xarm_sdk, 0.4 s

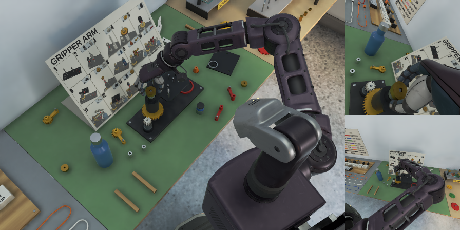R 521 3 174, -3 1 -100, 41 91 0, 38, tips 12 14 105, 20 64 106, 5 65 105, -8 34 54, -18 33 49. Base. Camera -52 250 1022, 46 -26 -85, -50 -87 0
arm.set_servo_cartesian([521.2, 2.8, 173.5, 179.9, -1.8, 155.6])
arm.set_gripper_position(399)
arm.move_thumb(12.3, 14.2, 104.8)
arm.move_index(19.6, 64.4, 105.8)
arm.move_middle(5.1, 64.7, 105.1)
arm.move_ring(-8.0, 34.3, 53.8)
arm.move_little(-17.9, 32.8, 49.5)
base.move(0.0, 0.0, 0.0)

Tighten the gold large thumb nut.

arm.set_servo_cartesian([521.5, 3.8, 173.2, 179.4, -1.7, 194.1])
arm.set_gripper_position(398)
arm.move_thumb(12.3, 14.8, 104.6)
arm.move_index(19.6, 64.3, 105.8)
arm.move_middle(5.1, 63.7, 105.1)
arm.move_ring(-8.0, 33.9, 55.4)
arm.move_little(-17.7, 32.9, 49.6)
base.move(-0.1, -0.1, 0.0)
